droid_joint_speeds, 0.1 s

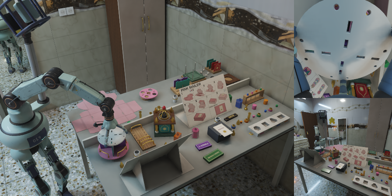R joints -21 50 68 -1 58 -87, 578 227 131, -2 0 -100, -32 95 1, 142, tips 0 -95 138, 85 50 136, -84 49 136. Torso joints 308. Base. Camera 1516 -661 1271, -49 67 -56, 83 56 -4

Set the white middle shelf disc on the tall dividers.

[0.00, -0.08, 0.03, 0.00, 0.05, 0.00, 0.00, 0.000, 0.000, 0.000, -0.017, -0.011, 0.008, 0.000, 0.000, 0.000, 0.000, 0.000, 0.000, 0.00]
